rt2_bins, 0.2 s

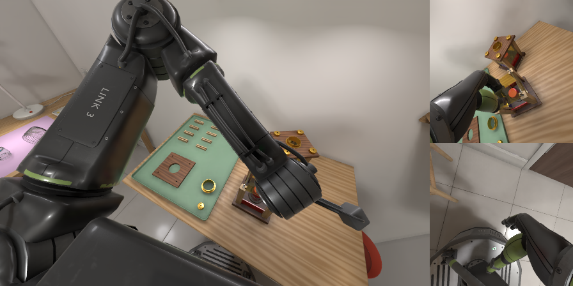R -64 -312 445, 37 52 -77, -37 -67 -64, 96, tips 15 -12 123, 21 106 124, 4 106 125, -13 107 122, -28 104 102. L 306 -61 1040, -2 5 -100, -99 15 2, 0, tips 15 -40 124, 23 -54 125, 7 -53 125, -10 -43 56, -22 -41 51. Base. Head 19 48. Camera 94 23 1424, 63 22 -74, 32 -95 0

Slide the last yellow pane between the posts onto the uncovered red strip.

0 128 128 128 128 128 128 0 128 128 128 128 128 128 128 128 128 128 128 128 128 128 128 128 128 128 128 128 124 255 128 128 128 128 128 128 128 128 128 128 128 128 128 128 128 128 128 128 128 128
